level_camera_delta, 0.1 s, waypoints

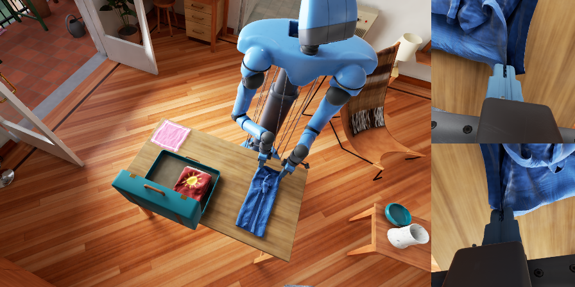R 335 1241 617, 1 96 -27, -38 -25 -89, 3. L 459 1240 555, -20 96 -18, 37 25 89, 2. Base. Camera 1310, 4 85 53, 100 -4 0

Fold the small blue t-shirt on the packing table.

R490456475487499504497 L489456476487501507499 B500500500
